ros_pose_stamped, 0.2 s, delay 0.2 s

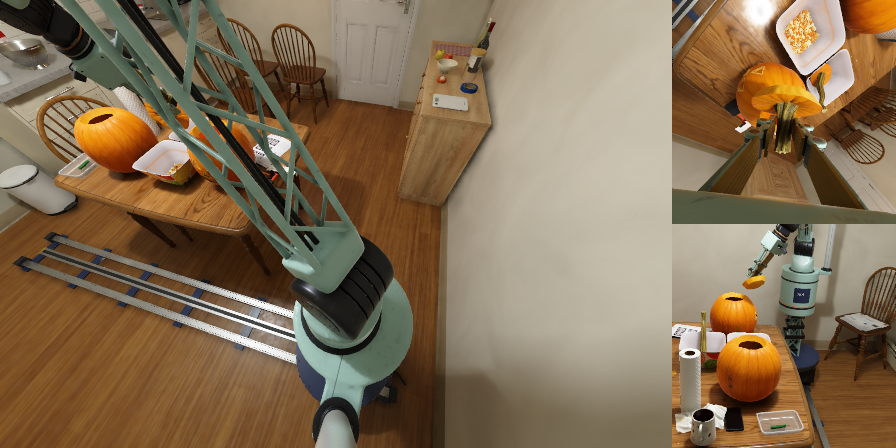R 772 -440 411, -1 -51 -86, 68 -64 37, 32. Base. Camera 0 141 808, 16 -55 -82, -96 -29 0
pose: {position: {x: 0.7716, y: -0.4399, z: 0.4114}, orientation: {x: 0.899, y: 0.348, z: -0.100, w: 0.245}}
gripper: {position: 0.0318}
base: {forward: 0.0000, left: 0.0000, turn_left: 0.000}

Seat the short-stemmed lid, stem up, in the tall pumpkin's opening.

pose: {position: {x: 0.7608, y: -0.4916, z: 0.4226}, orientation: {x: 0.859, y: 0.362, z: -0.253, w: 0.258}}
gripper: {position: 0.0006}
base: {forward: -0.0001, left: 0.0000, turn_left: 0.000}
